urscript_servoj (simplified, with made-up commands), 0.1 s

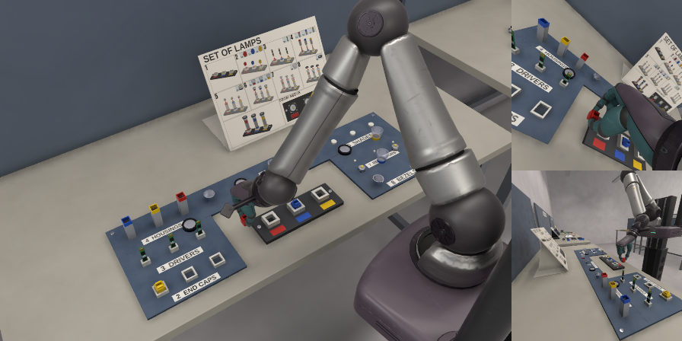R joints 11 49 39 121 -120 45 131, 492 128 81, 2 0 -100, 99 -17 2, 7, tips 15 31 125, 15 62 125, 7 45 62, -10 42 56, -22 42 51. Torso joints 806. Camera -89 574 962, 55 -46 -70, -67 -75 -3
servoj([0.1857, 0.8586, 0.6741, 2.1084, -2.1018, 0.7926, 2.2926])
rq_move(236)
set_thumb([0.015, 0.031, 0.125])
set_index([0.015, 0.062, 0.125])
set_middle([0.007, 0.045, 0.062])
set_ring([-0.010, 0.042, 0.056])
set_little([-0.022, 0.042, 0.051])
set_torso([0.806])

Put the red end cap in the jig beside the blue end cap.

servoj([0.3438, 0.8805, 0.6223, 2.1706, -2.3260, 0.7380, 2.3575])
rq_move(255)
set_thumb([0.016, 0.041, 0.122])
set_index([0.016, 0.053, 0.123])
set_middle([0.007, 0.045, 0.063])
set_ring([-0.011, 0.042, 0.056])
set_little([-0.021, 0.041, 0.051])
